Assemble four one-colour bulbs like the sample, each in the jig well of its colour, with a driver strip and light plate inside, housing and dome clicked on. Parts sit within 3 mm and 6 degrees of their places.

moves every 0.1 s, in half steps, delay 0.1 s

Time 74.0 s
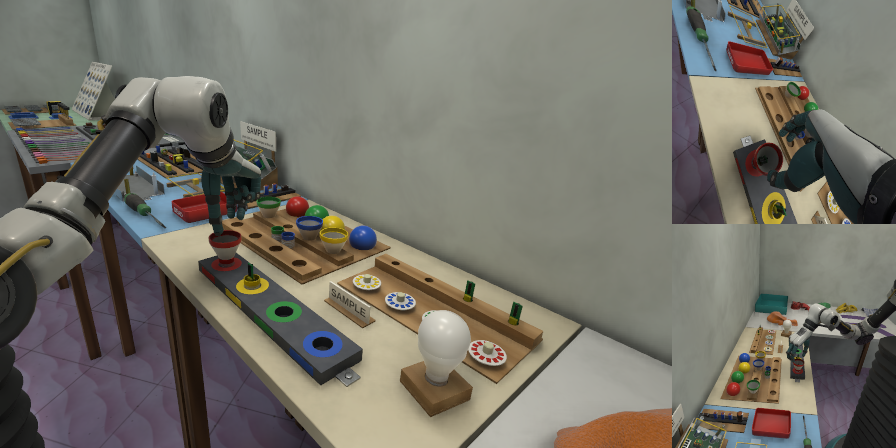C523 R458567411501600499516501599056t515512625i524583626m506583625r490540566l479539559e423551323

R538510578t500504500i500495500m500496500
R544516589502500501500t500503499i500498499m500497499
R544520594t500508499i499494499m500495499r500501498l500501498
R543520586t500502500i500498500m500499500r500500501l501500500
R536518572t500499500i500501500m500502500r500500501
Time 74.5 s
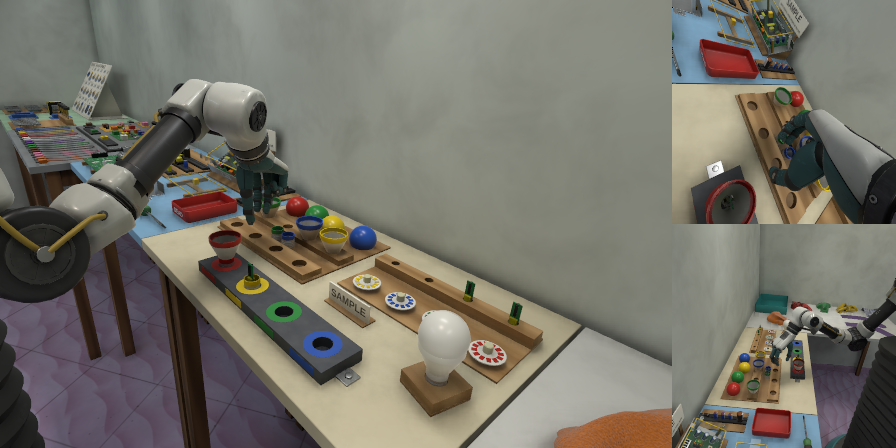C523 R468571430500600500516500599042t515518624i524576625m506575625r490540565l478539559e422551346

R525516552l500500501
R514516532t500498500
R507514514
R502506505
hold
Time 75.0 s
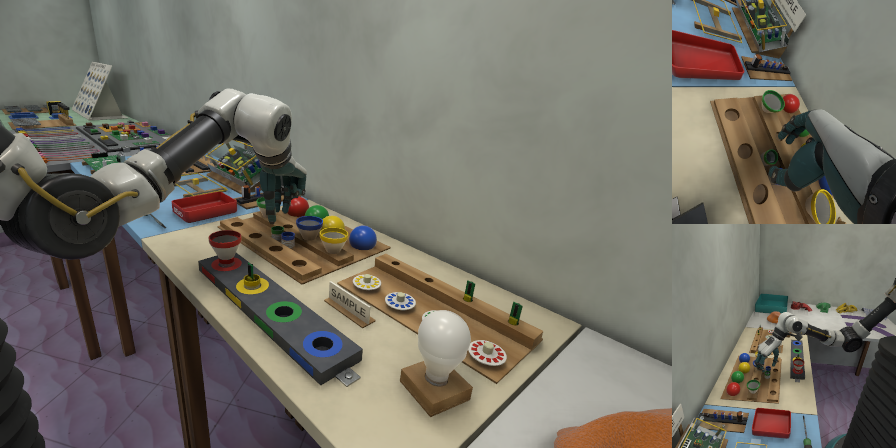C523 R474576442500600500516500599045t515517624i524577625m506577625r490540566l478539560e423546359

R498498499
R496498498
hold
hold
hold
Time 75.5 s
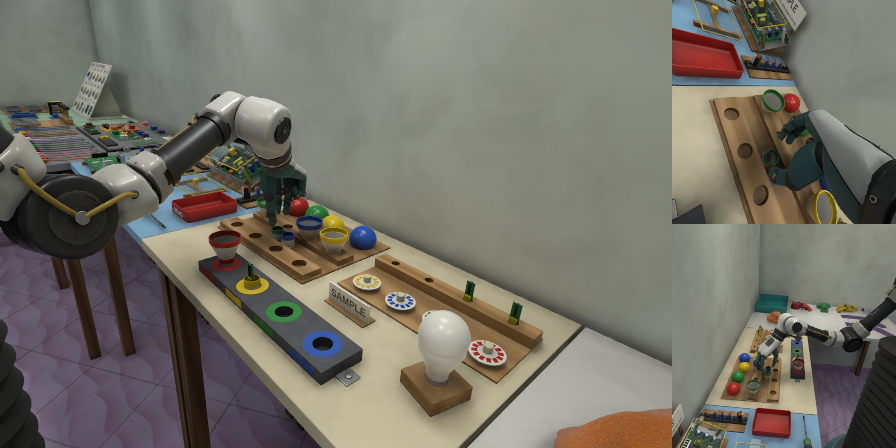C523 R474576442500600500516500599045t515517624i524577625m506577625r490540566l478539560e423547359

hold
R496496498
R496494498
hold
R496496498
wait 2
R500510500500504500500t500505500i500496500m500496500
R502524501500508500500
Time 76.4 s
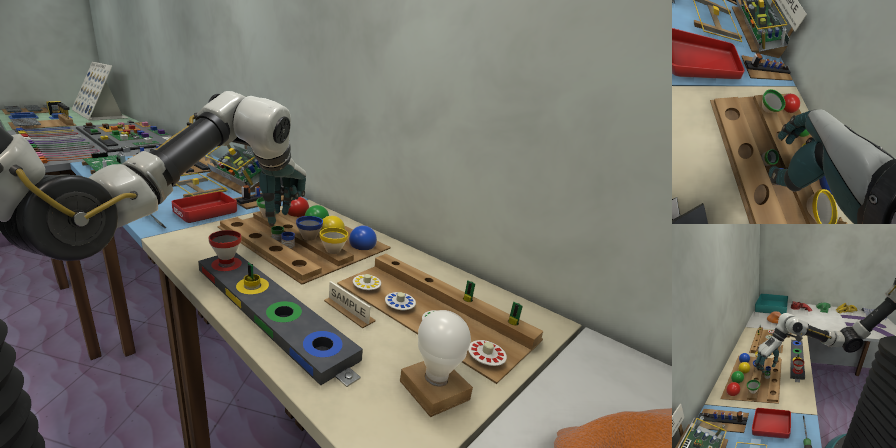C523 R474576442500600500516500599044t515517624i524576625m506577625r490540566l478539560e422547359

R500534500499508502500i500496500m500496500
R498530499500504500500t500504500i500496500m500496500
R498524499i500496500m500496500
R498516499t500503500i500496500m500496500
Rt500503500i500496500m500496500
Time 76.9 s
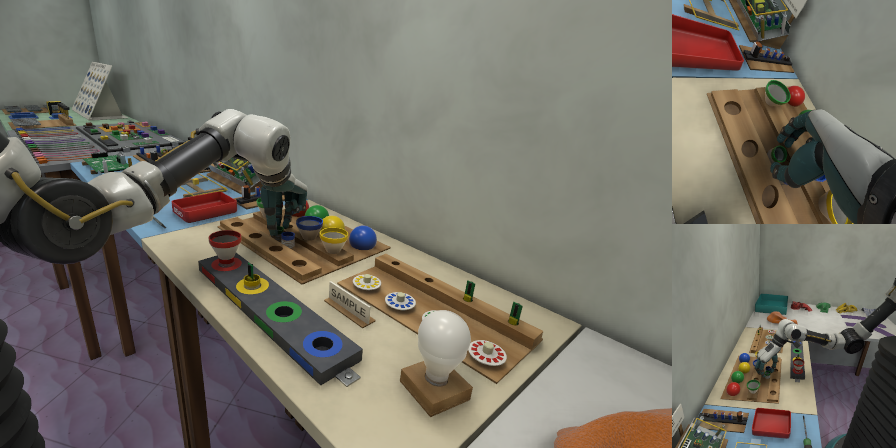C523 R475584442500600500520500598031t515524624i524569625m506570625r490540566l478539560e421548359

Rt500503500i500496500m500496500
Rt500503500i500496500m500496500
Rt500504500i500496500m500496500
Rt500504500i500496500m500496500
Rt500499500i500501500m500496500
R496492498t500503499i500499499m500499499
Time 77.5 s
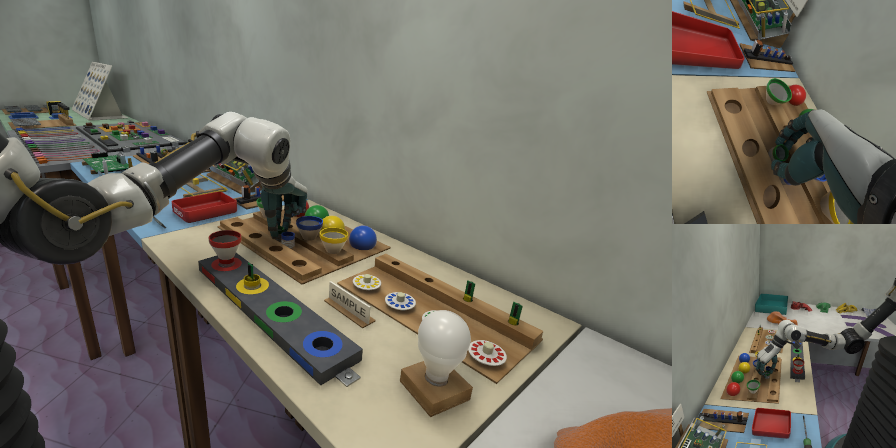C523 R475585442500600500520500598021t515527624i524564625m506564625r490540566l478539560e420548358

R496484498t501508498i499497499m500498499r500500497l501500498
R498472499t501508498m500499499
R500460496500496500500t500506499r500500497l501500497
R502456475501486503500t500505499r500500497
R508456451501474503500r500500497l500500498
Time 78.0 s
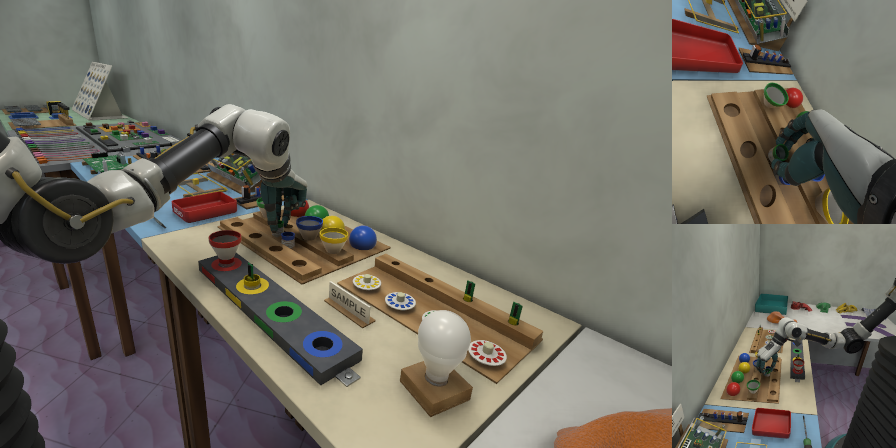C523 R474581442500600500520500598020t515529624i523564625m506564625r490540563l479539557e421547358

R511470429501464503500m500497499r500500497l500500498
R513482416500460504500t500506499i500496499l500500498
R513492410500460504500t500507499r500501498l500501498
R513496410500460504500t500508498m500497499r500501498l500501498
R512498412500460504500i499495499m500496499r500501498
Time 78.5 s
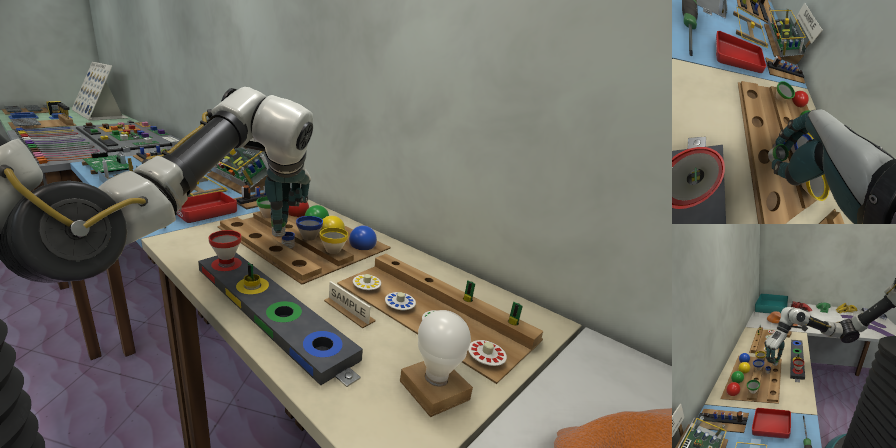C523 R477575425498600500491500600020t515528624i524564625m506563625r490540559l479540554e435544341

R512498412498458505500t501508498r500501498l500501498
R515498411498458505500
R515500411498460505500
R515500411498460504500r499501499l500501499
R513500410498460504500
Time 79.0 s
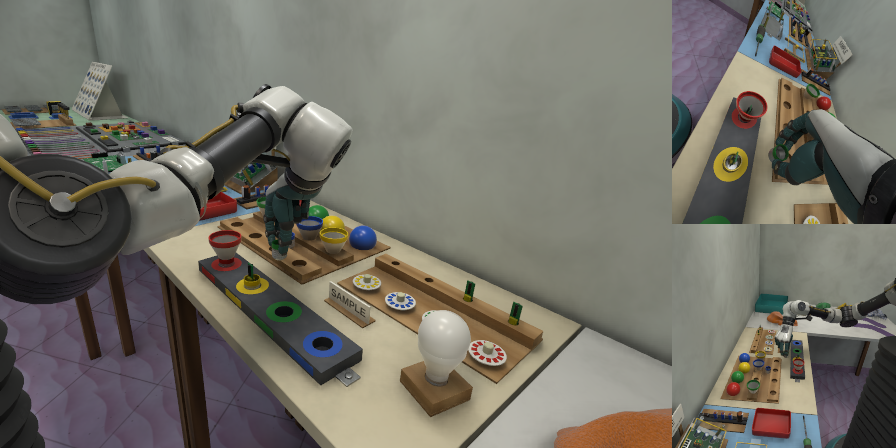C523 R481575405495600498460500592019t515529624i524563625m506563625r490542557l478541551e448533321

R513500410498460504500
R513502414498460504500
R512504422497464503500
R510508432497468503500
R506512452497478503500
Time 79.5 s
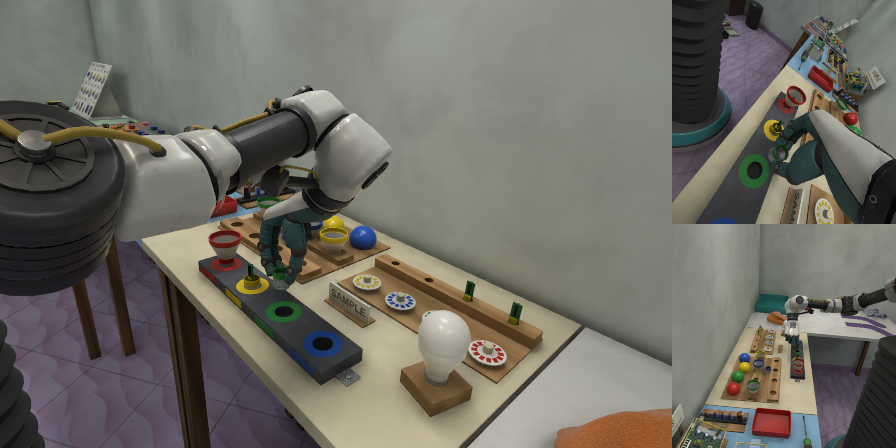C523 R485576381494600494430500571019t515529624i524563625m506563625r490542556l478542551e454523311

R501516477497488501500
R499512493
R498506499
R498500499
hold
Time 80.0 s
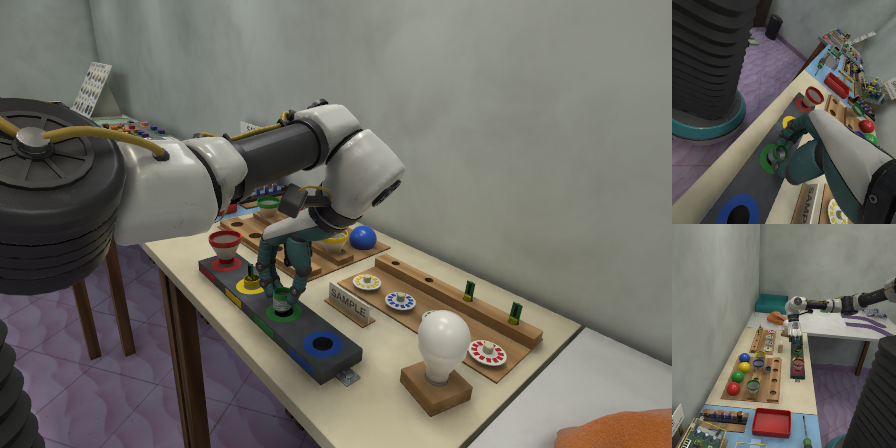C523 R486580375493599492423500563019t515529624i524563625m506563625r490542556l478542551e453523311

hold
R501502498498500505500
R503504499496500509500
R502504501497500507500
R499502502
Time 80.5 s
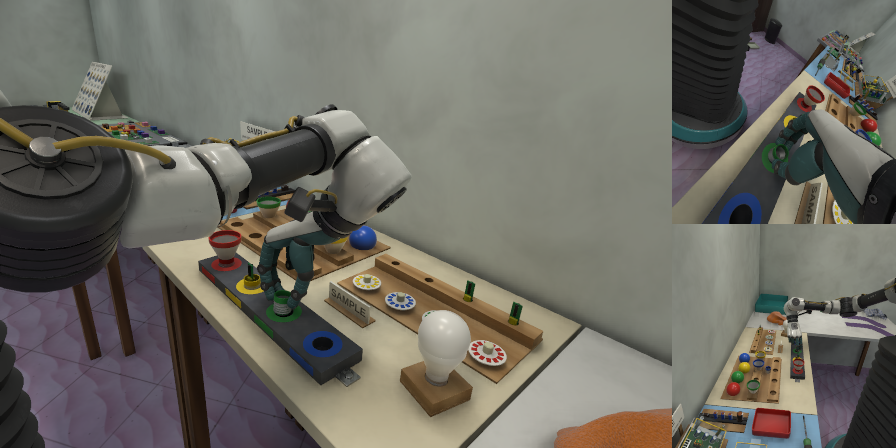C523 R486581374489599490423498563019t515529624i524563625m506563625r490542556l478542551e453525314

R497502501
R495502502
R496502500
R497500501
R499500502
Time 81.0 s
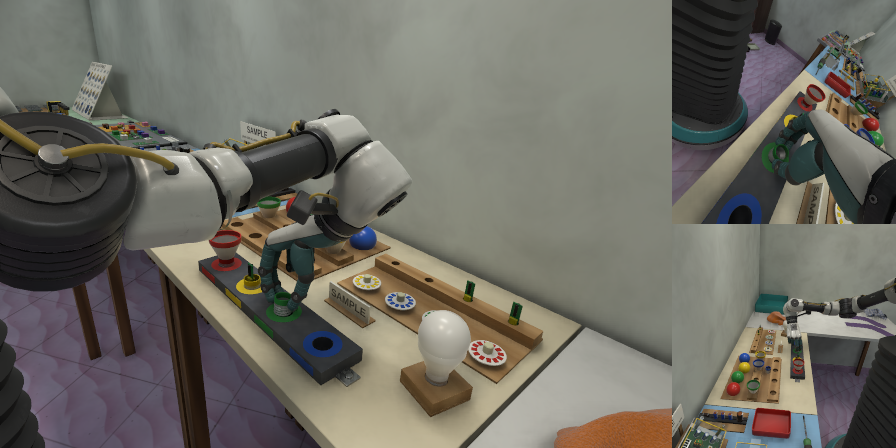C523 R486582375489599490423498563019t515529624i524563625m506563625r490542556l478542551e453526316

R502500501
R504500502
R504498500503500499500
R500498500503500497500
R496500498503500497500
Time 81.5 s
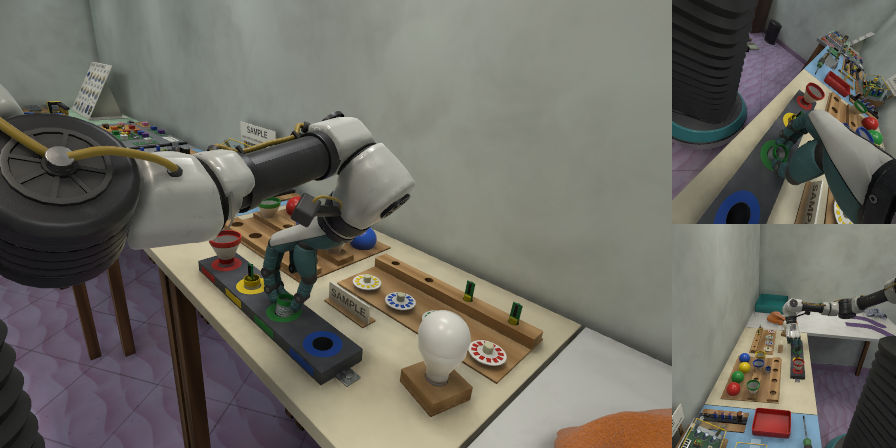C523 R487583375489599491423497563019t515529624i524563625m506563625r490542556l478542551e453526318

R495500498504500495500
R493500497504500495500
R495500498504500495500
R495500498503500497500
hold
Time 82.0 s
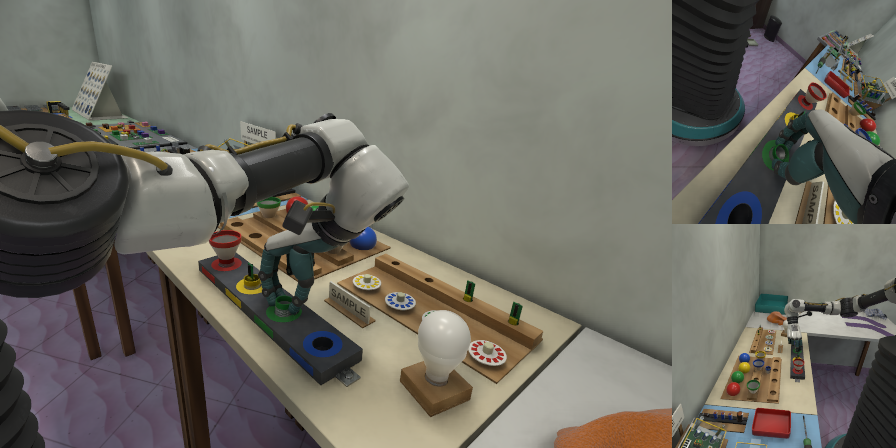C523 R487583375492600494423498563019t515529624i524563625m506563625r490542556l478542551e453525313

R498496499
hold
hold
R496498498503500499500
R496500498505500498500
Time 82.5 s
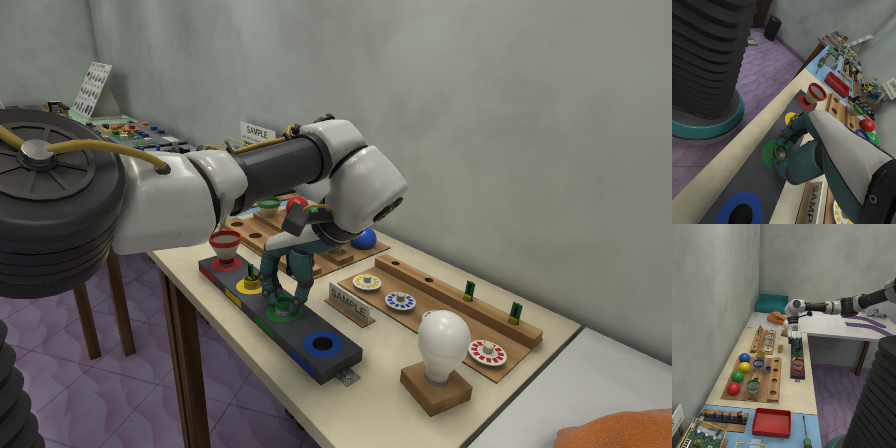C523 R487584375493600495423498563019t515529624i524563625m506563625r490542556l478542551e453525313

R496502498506500496500
R496504498504500495500
R496502498
hold
hold
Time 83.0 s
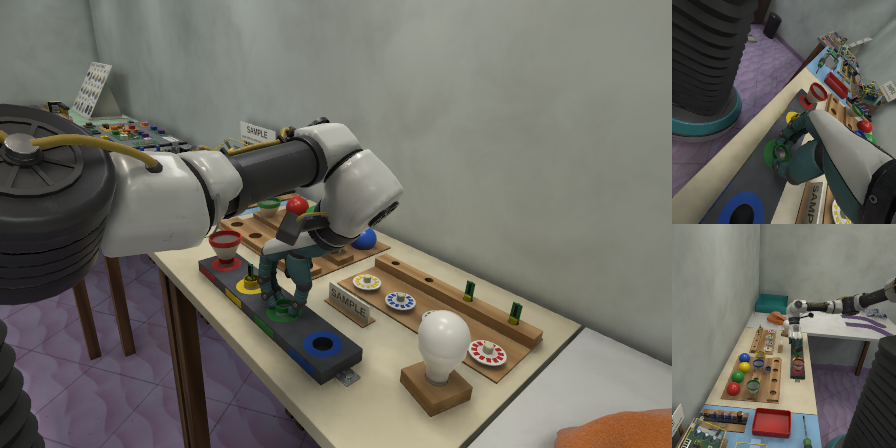C523 R486585374495600498422498563019t515529624i524563625m506563625r490542556l478542551e453524310

hold
Rt501504499i500497499m500498499
R498496499t499500500i500499500m500499500
R498494499t500498500i500502500m500502500
R497488501t500496500i500504500m500504500
R498478504t500490500i500512500m500512500r500499502l500499501
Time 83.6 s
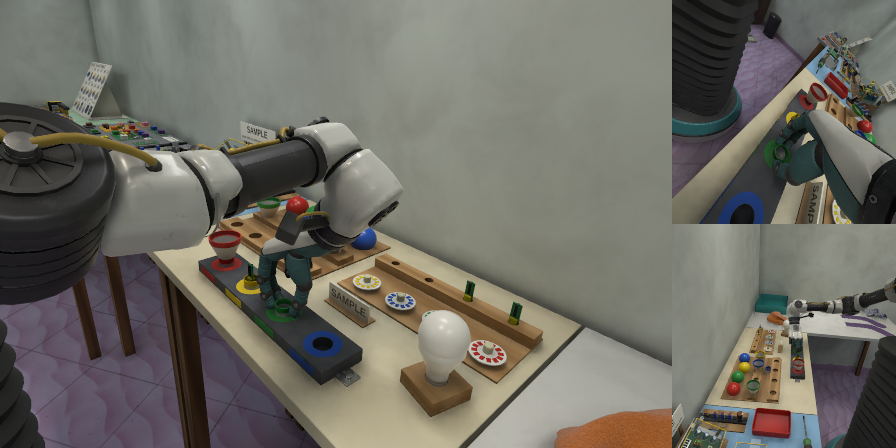C523 R486584374495600498422498563023t514527624i524565626m506565625r490542556l478542551e453524309

R497468512500502500500t501490500i500512500m500512500r501497503l501497503
R494468534501506498500i500508500m500508500r500499506l500499504
R490474559501510498500r500499504l501498504
R487480584501514498500r500500503l501499505
R486484601501518498500r500500502
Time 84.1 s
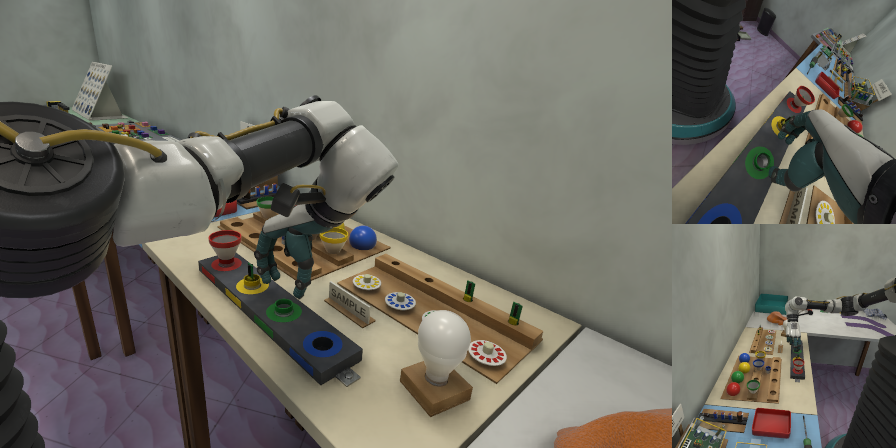C523 R485578382496600498426498567045t515517624i524577626m506577626r490540562l478539556e453524311

R485484609501518498500r500500502
R485486614502518496500r500500502l500500502
R485486614502518496500r500500502
R485486614500518496500r500500502
R485486609500518496500
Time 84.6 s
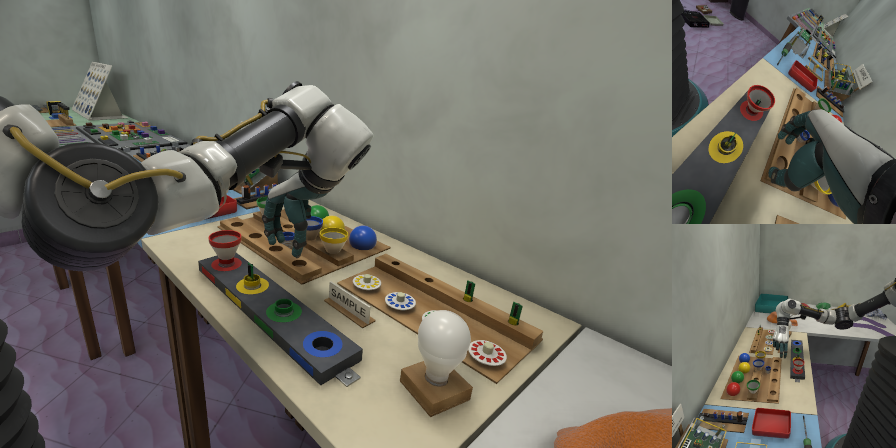C523 R483576410497600500437499578045t515516624i524577626m506577626r490540565l479539560e447534334

R486488603502518496500
R488492588502516496500
R490496572502512496500
R492502549501508498500
R492506527501504498500
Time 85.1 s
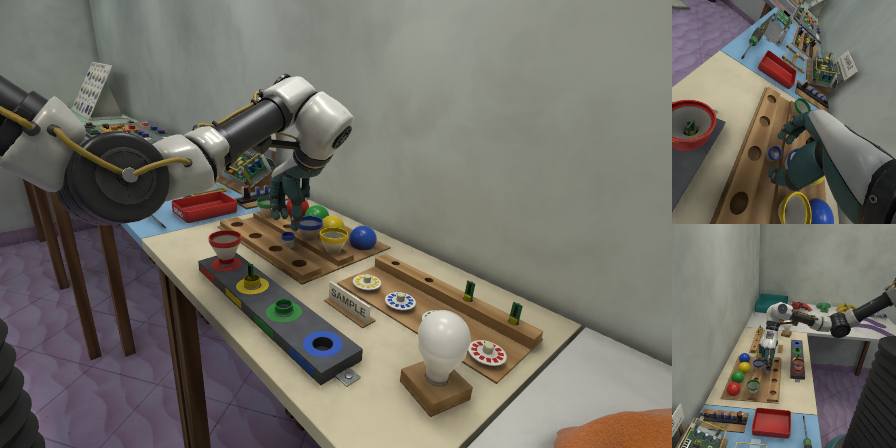C523 R481574433499600500447500585045t515516624i524577626m506577626r490540566l479539560e440535358

R495506511
hold
R498498499
hold
hold
R499512502t500505500i500494500m500495500
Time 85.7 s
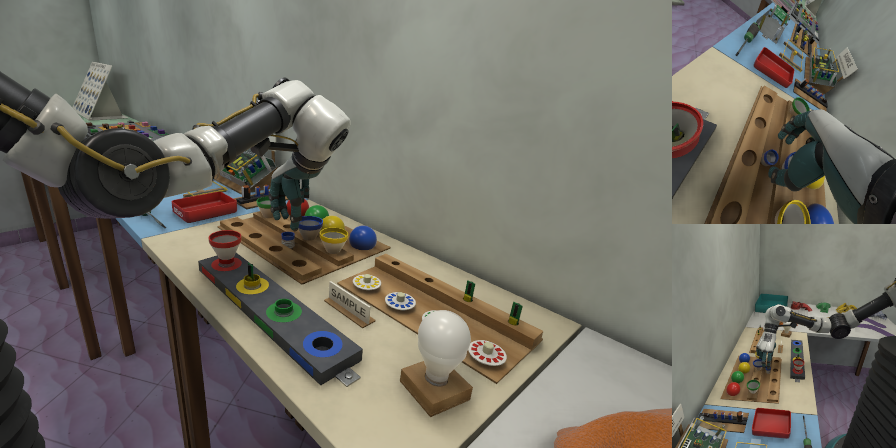C523 R480576435500600500448500586045t515516624i524577626m506577626r490540566l479539560e439535361

R501528503
R499536502t500505500i500494500m500495500
R498532499t500504500i500494500m500495500
R498524499t500503500i500494500m500495500
R498514499t500503500i500494500m500495500
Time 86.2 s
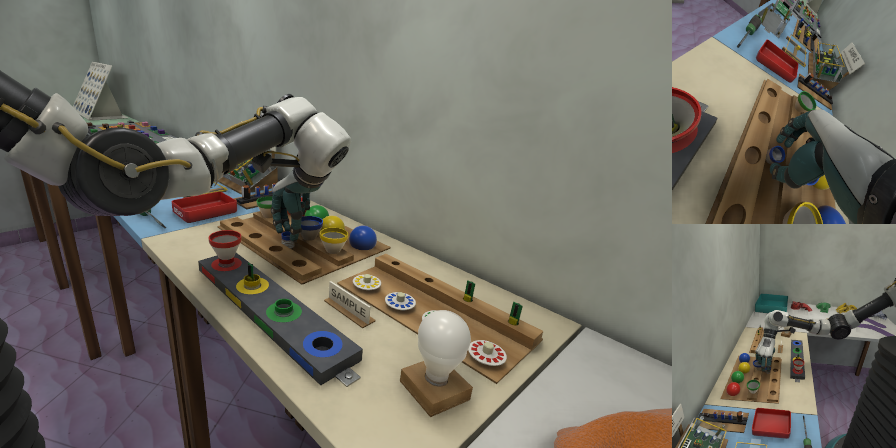C523 R481583436500600500448500586033t515522624i524569626m506571626r490540566l479539560e438535363

R498506499t500504500i500494500m500494500
Rt500504500i500494500m500495500
Rt500504500i500494500m500494500
Rt500499500i499499500m500494500
Ri499500499m500494500
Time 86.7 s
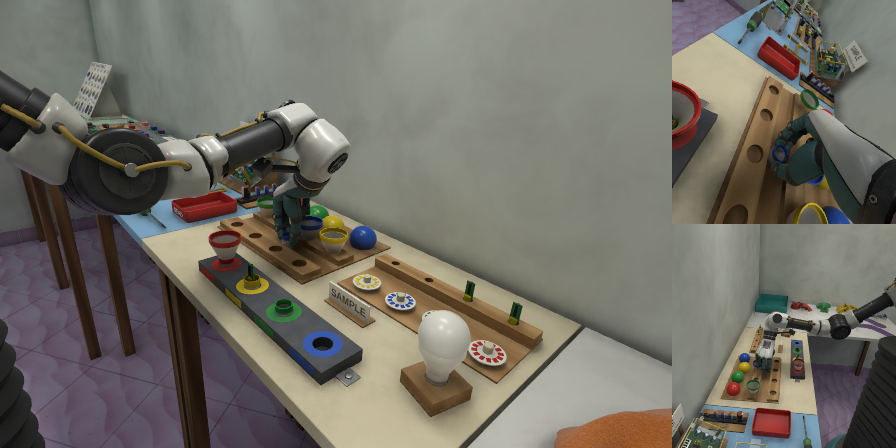C523 R481585436500600500448500586021t515526625i525562626m506562626r490540566l479539560e438535363

R496496498t500504499i499495498m500499499
R496490498t500510498i499493498m500499498r500500499l500501499
R496482498i500494499r500500497l501500497
R498470499l501500497
R501464494i499495499r500500497l501500497
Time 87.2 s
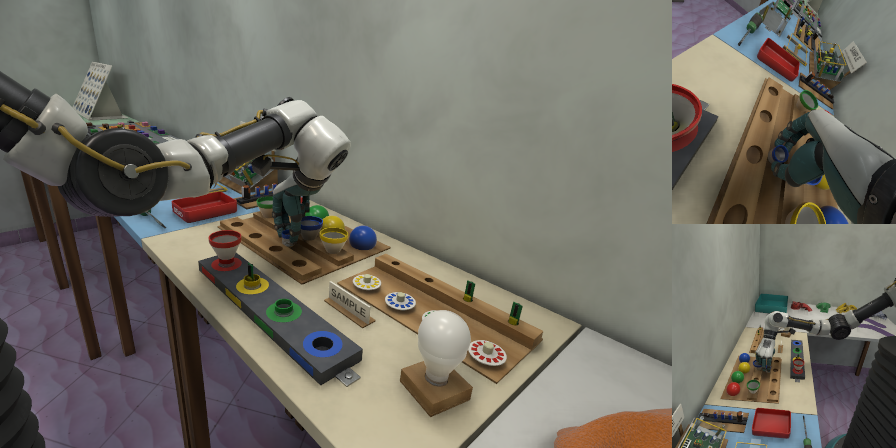C523 R481584436500600500448500586019t514525624i524560626m506560625r490540565l479539559e438535363

R506466472499496502500t502508499r500500497l500500497
R511472446499492502500
R518480418498488504500
R523488403497484503500i499494498m500497499r500501498l500501499
R527492394497482503500t501509498i499493498l500501499
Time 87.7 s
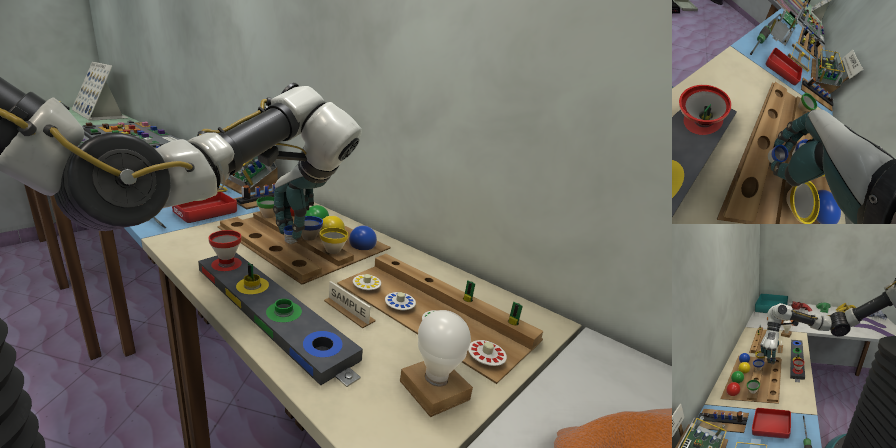C523 R483578427499600500445500583019t515526625i524561626m506560625r490540561l479539555e442535354

R525494393498482504500t501510498m500496499r500501498l500501498
R526494391498482504500r500501498
R526494391496482505500i498493498l500501498
R527494392496484505500t502510498r499501498
R526494391497484503500
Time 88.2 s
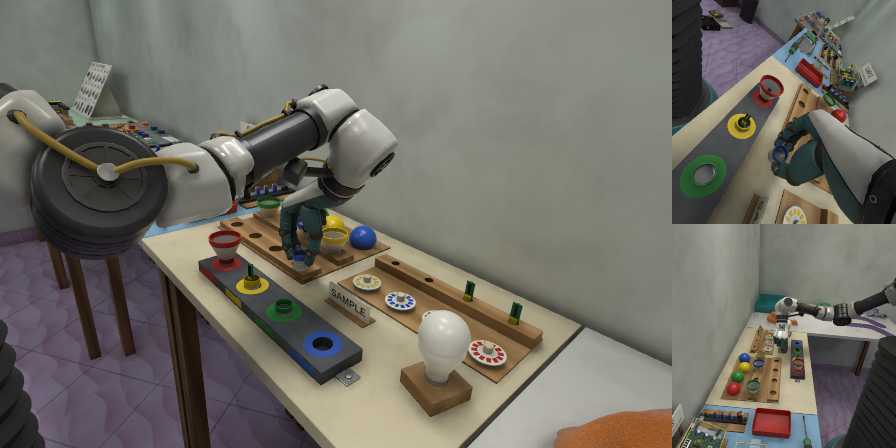C523 R491577397496600496431500573019t515526625i524560626m506559625r490541557l478541552e451531334

R526494391497482503500
R526494391497482503500m500497499r500501499l500501499
R526496396497484503500
R523498401497484503500
R518500414497486503500
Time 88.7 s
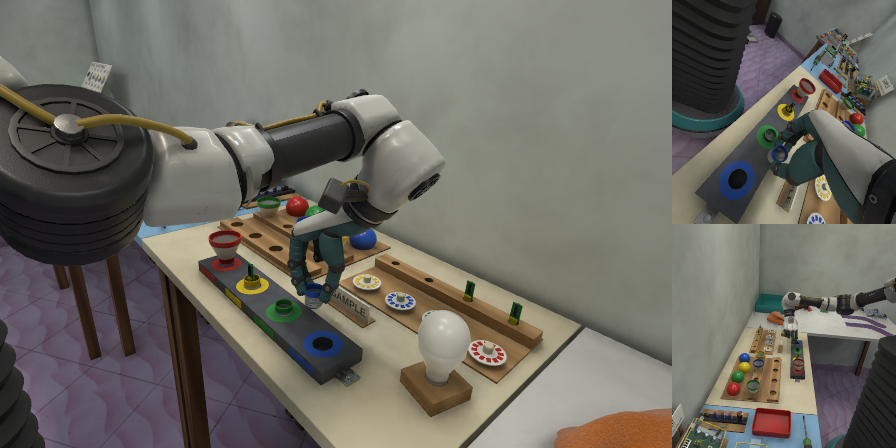C523 R498577370495600493422500562019t515526625i524560626m506559625r490543556l478542551e456521318

R514504432497490501500
R508510458497494501500
R503514477497496501500
R498512495
hold
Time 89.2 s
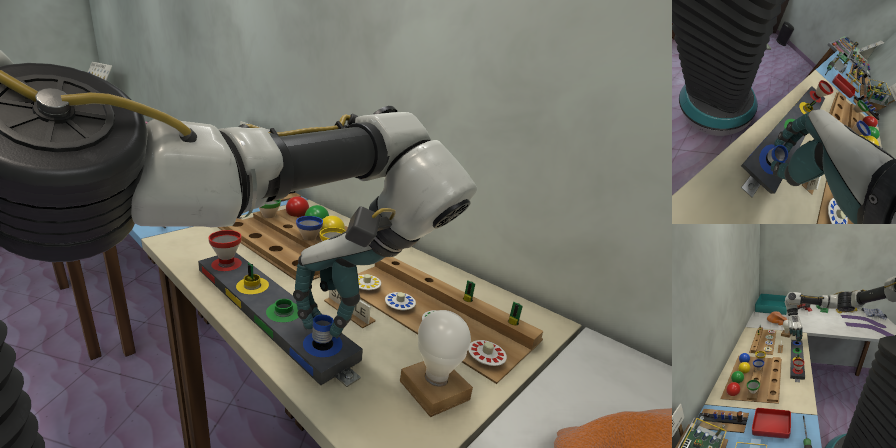C523 R501579358494599491417500556019t515526625i524560626m506559625r490543556l478542551e457518314

hold
R498496499
hold
hold
hold
R499500502495500502500
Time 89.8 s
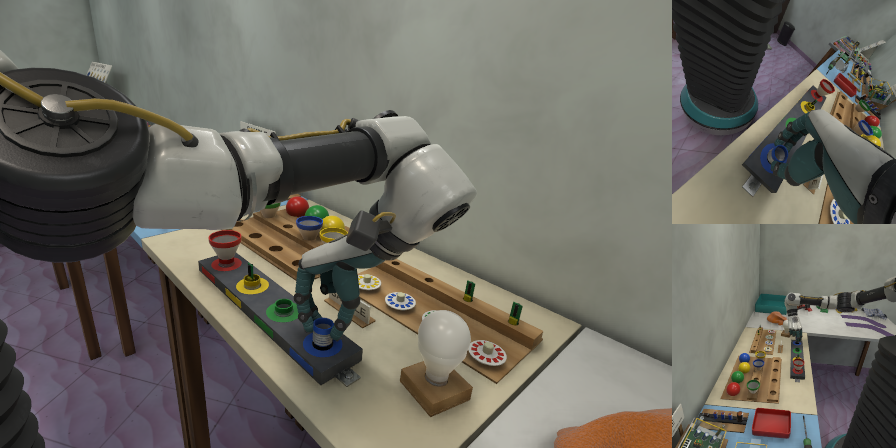C523 R501580358494599491417500556019t515526625i524560626m506559625r490543556l478542551e457519315

R498504505491500507500
R495506507
hold
R496502500498500499500
hold
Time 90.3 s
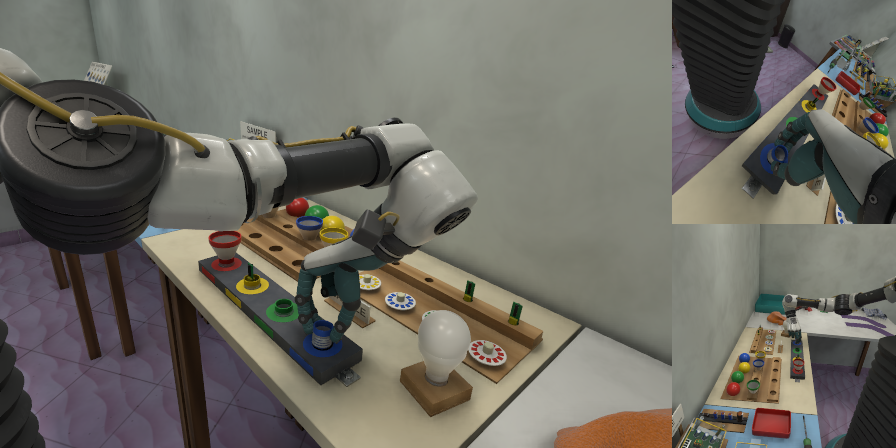C523 R501582358490599487417500556019t515526625i524560626m506559625r490543556l478542551e457521321

R495500502
hold
R499500502
R502498501
R502498501
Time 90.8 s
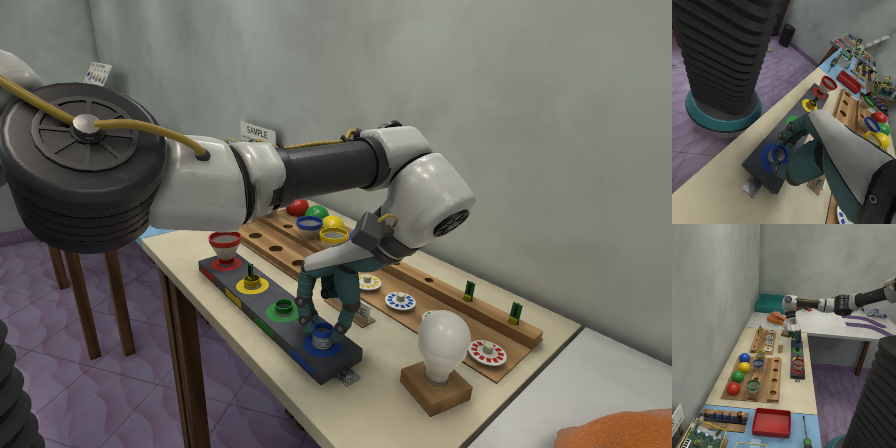C523 R501583359491599486417500556019t515526625i524560626m506559625r490543556l478542551e457521322

R502496501503500499500
R498498499503500497500
R496498498503500497500
R493500497504500495500
R493500497506500496500
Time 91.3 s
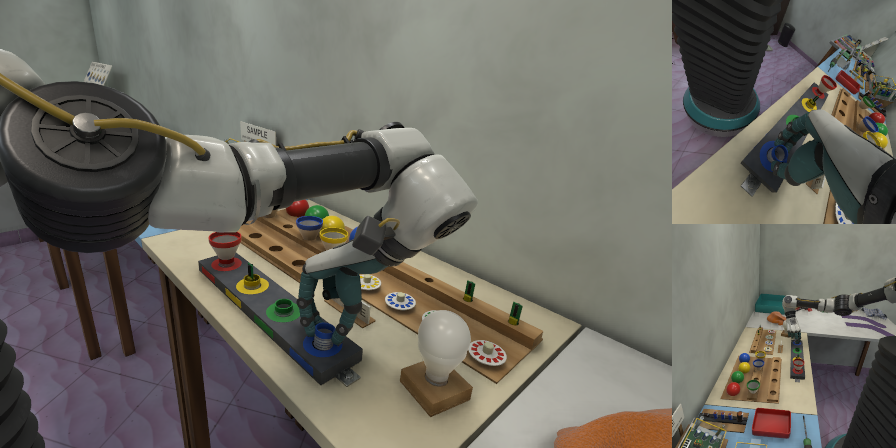C523 R501583359492599488417500556019t515526625i524561626m506559625r490543556l478542551e457521322

R493500497
R495498498503500497500
hold
hold
hold
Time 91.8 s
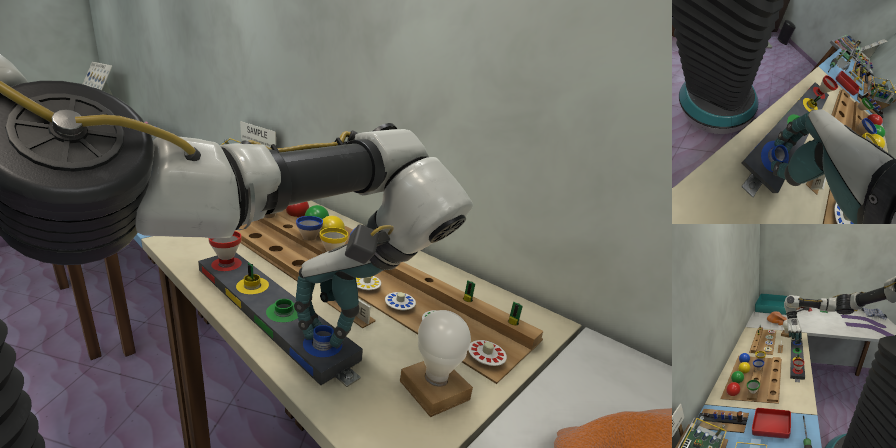C523 R501584359494599491417500556019t515526625i524561626m506559625r490543556l478542551e456521317

R496498498503500499500
R496500498505500498500
R495502498506500496500
R496502498
R496500498
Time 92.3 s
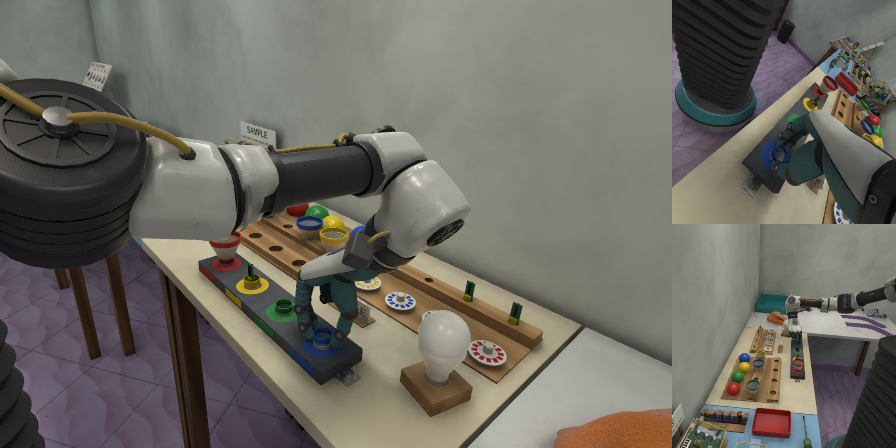C523 R501584358496600494417500556019t515526625i524561626m506559625r490543556l478542551e456520315

R496500498
hold
hold
Rt500505499i500497499m500499500
R496496498t500501500i500500501m500499500
R496494498t500498500i500502500m500502500
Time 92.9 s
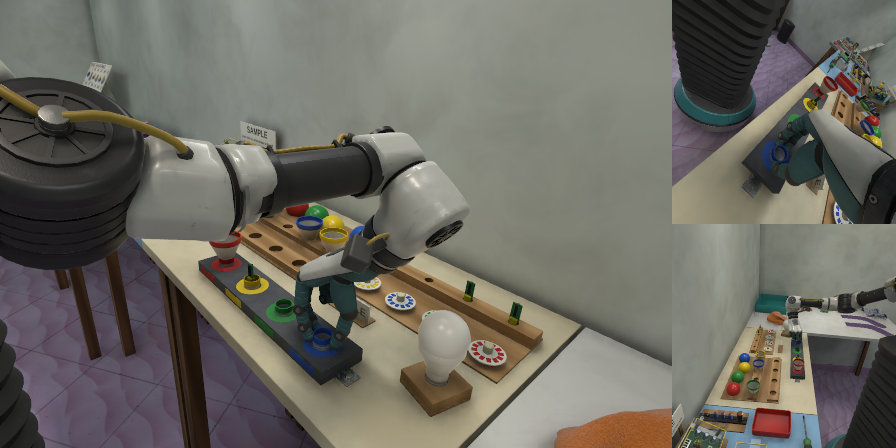C523 R501584358496600495417500556019t515525625i525561626m506559625r490543556l478542551e456520314

R496490498t500496500i499504500m500505500
R497480501501500498500t500491500i499515499m500513500r500499502l500499501
R497470501t500491500i499514499m500514500r500498506l501497503
R496466500t500498500i500508499m500509500r500499505l501499504
R496468500l500500505
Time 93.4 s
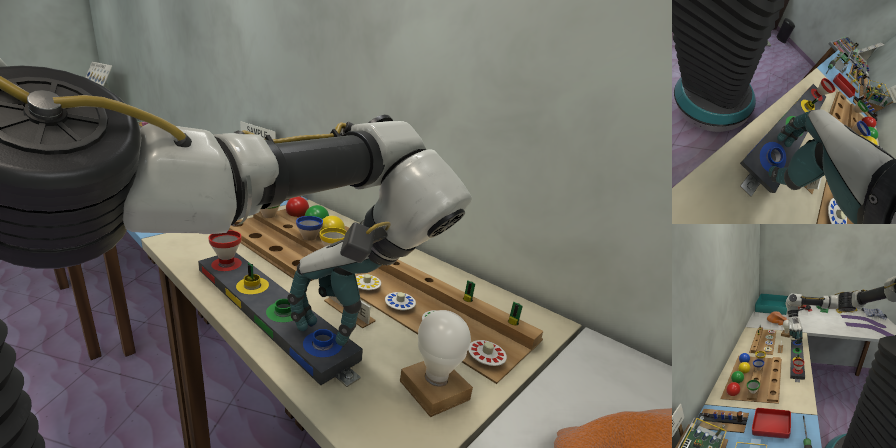C523 R501581358497600495417500556043t515516625i523575626m506573625r490541560l478540553e457518312

R496478498i500499500r500500502l500499505
Rr500500502
Rr500500502l501499503
Rr500500502
Rr500500502
Ri500501500m500499500
Rt500493501i499509502m499490495
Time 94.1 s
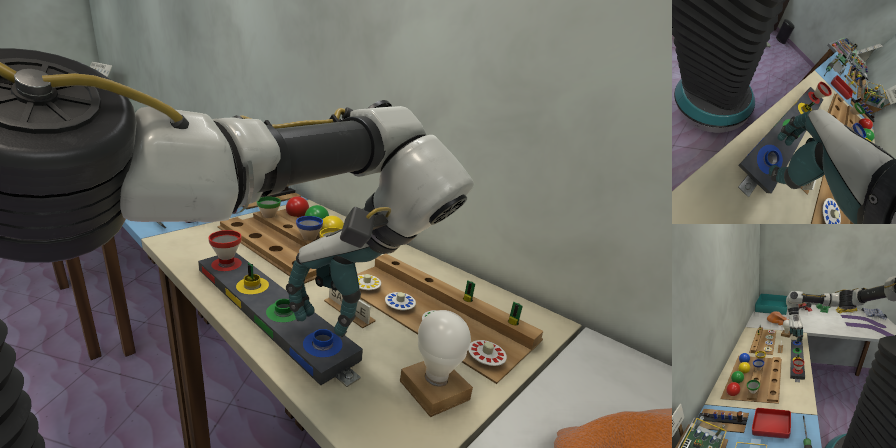C523 R501578358497600495417500556041t515519625i524574626m506574625r490541564l479539560e458516310

Rt500482501i496520501m499478480
Rt500474499i493526498m500472461r500500501
Rt500477497i494521496m501482458r500499501
Ri496511497m501494474
Rm501499490
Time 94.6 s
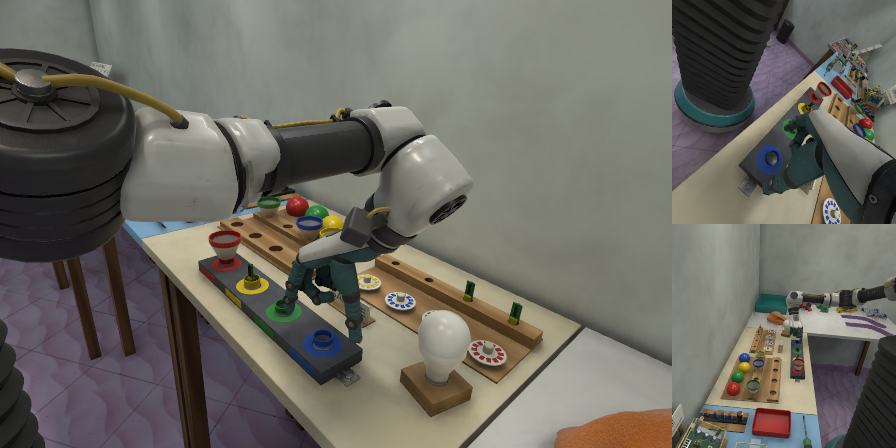C523 R501578358497600495417500556065t515493625i517602625m506544586r490541566l479539560e458516310

Rm500500496
hold
B501496496
B504486485
B508473471
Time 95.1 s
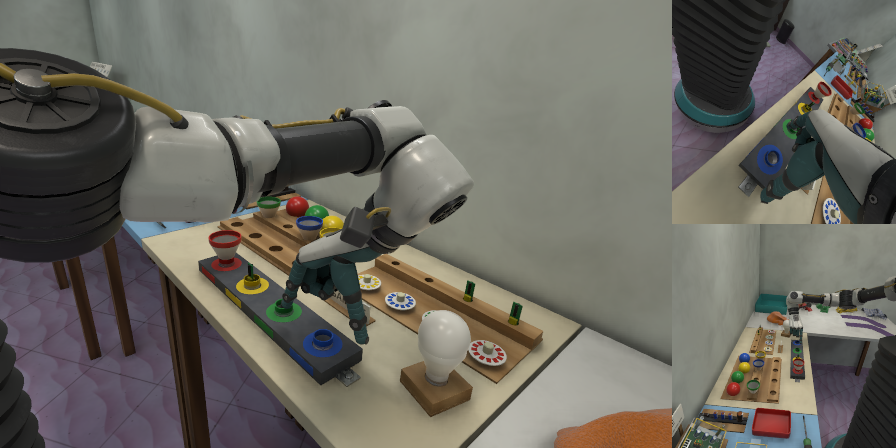C523 R501578358497600495417500556072t515488623i516606624m506544574r490540566l479539560e458516309

B510464461
B510462460
B509468467
B505481480
hold
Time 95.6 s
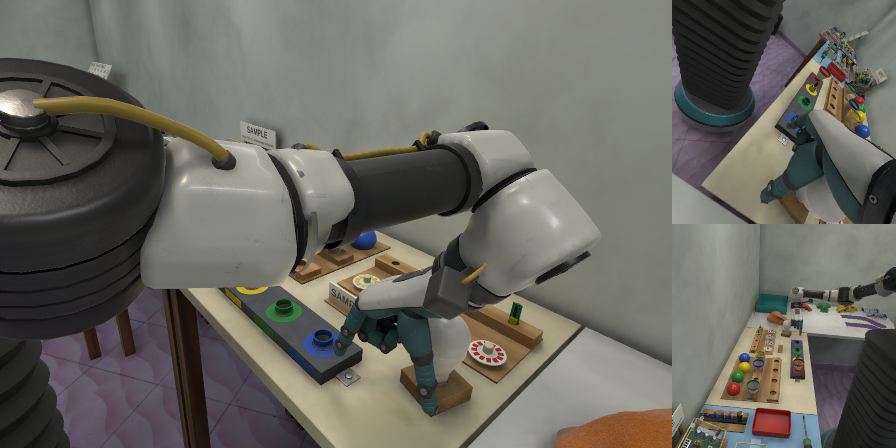C523 R519579333495600496425499566072t515488623i516606624m506544574r490540566l479539560e469516292

hold
hold
hold
hold
hold
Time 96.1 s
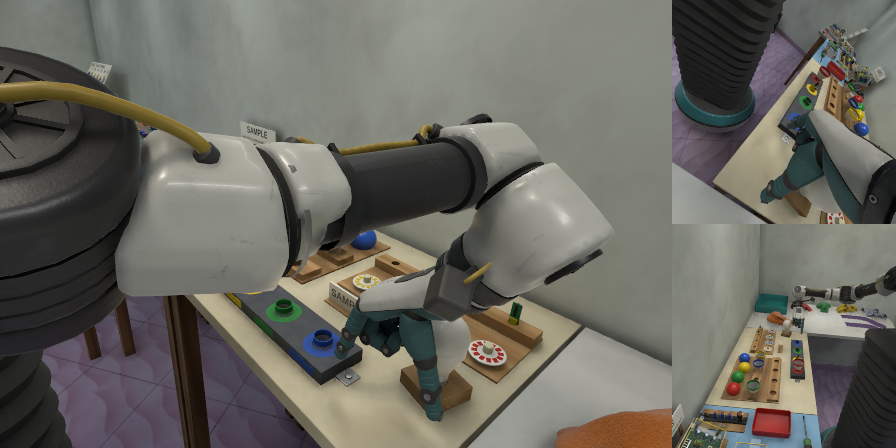C523 R518577332497600495426501567072t515488623i516606624m506544574r490540566l479539560e469516289

hold
hold
hold
hold
hold
